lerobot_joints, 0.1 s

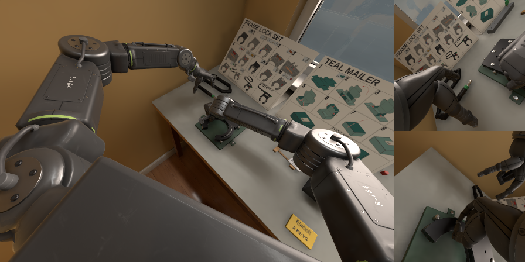R joints 69 1 -95 73 41 -52 44, 532 148 816, 6 -6 -100, 74 67 0, 0, tips 14 30 90, 15 49 91, 6 36 57, -9 34 51, -18 34 46. L joints 91 44 -110 75 107 -35 -17, 633 221 892, 0 0 -100, -76 65 0, 81, tips 13 11 103, 20 -89 104, 6 -90 105, -9 -33 55, -18 -33 50. Torso joints 712. Base. Camera 119 31 1368, 49 22 -84, 40 -91 0
{"right_j1.pos": 68.8, "right_j2.pos": 0.7, "right_j3.pos": -94.9, "right_j4.pos": 73.2, "right_j5.pos": 41.5, "right_j6.pos": -52.4, "right_j7.pos": 44.2, "right_grip.pos": 0, "right_thumb_x.pos": 14.1, "right_thumb_y.pos": 29.8, "right_thumb_z.pos": 90.0, "right_index_x.pos": 15.2, "right_index_y.pos": 49.0, "right_index_z.pos": 91.4, "right_middle_x.pos": 5.6, "right_middle_y.pos": 36.4, "right_middle_z.pos": 57.1, "right_ring_x.pos": -8.5, "right_ring_y.pos": 34.2, "right_ring_z.pos": 50.8, "right_little_x.pos": -18.4, "right_little_y.pos": 33.5, "right_little_z.pos": 45.8, "left_j1.pos": 90.5, "left_j2.pos": 44.0, "left_j3.pos": -110.4, "left_j4.pos": 74.9, "left_j5.pos": 106.6, "left_j6.pos": -34.7, "left_j7.pos": -17.4, "left_grip.pos": 100, "left_thumb_x.pos": 13.1, "left_thumb_y.pos": 10.9, "left_thumb_z.pos": 102.9, "left_index_x.pos": 19.9, "left_index_y.pos": -89.3, "left_index_z.pos": 104.1, "left_middle_x.pos": 5.7, "left_middle_y.pos": -90.0, "left_middle_z.pos": 105.5, "left_ring_x.pos": -8.7, "left_ring_y.pos": -33.4, "left_ring_z.pos": 55.4, "left_little_x.pos": -18.0, "left_little_y.pos": -32.6, "left_little_z.pos": 49.7, "t1.pos": 712.1, "forward.pos": 0.0, "left.pos": 0.0, "turn_left.pos": 0.0}

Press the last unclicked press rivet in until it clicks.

{"right_j1.pos": 68.5, "right_j2.pos": 0.9, "right_j3.pos": -95.0, "right_j4.pos": 73.1, "right_j5.pos": 41.3, "right_j6.pos": -52.2, "right_j7.pos": 44.2, "right_grip.pos": 0, "right_thumb_x.pos": 14.3, "right_thumb_y.pos": 31.4, "right_thumb_z.pos": 89.3, "right_index_x.pos": 15.6, "right_index_y.pos": 45.7, "right_index_z.pos": 90.7, "right_middle_x.pos": 5.6, "right_middle_y.pos": 36.4, "right_middle_z.pos": 57.1, "right_ring_x.pos": -8.6, "right_ring_y.pos": 34.3, "right_ring_z.pos": 50.7, "right_little_x.pos": -18.1, "right_little_y.pos": 33.5, "right_little_z.pos": 45.7, "left_j1.pos": 90.6, "left_j2.pos": 44.0, "left_j3.pos": -110.4, "left_j4.pos": 74.9, "left_j5.pos": 106.6, "left_j6.pos": -34.7, "left_j7.pos": -17.3, "left_grip.pos": 100, "left_thumb_x.pos": 12.2, "left_thumb_y.pos": 11.1, "left_thumb_z.pos": 102.8, "left_index_x.pos": 19.9, "left_index_y.pos": -89.5, "left_index_z.pos": 104.1, "left_middle_x.pos": 5.6, "left_middle_y.pos": -89.8, "left_middle_z.pos": 104.7, "left_ring_x.pos": -8.8, "left_ring_y.pos": -33.3, "left_ring_z.pos": 55.3, "left_little_x.pos": -17.7, "left_little_y.pos": -32.7, "left_little_z.pos": 49.7, "t1.pos": 712.0, "forward.pos": 0.1, "left.pos": 0.0, "turn_left.pos": 0.0}
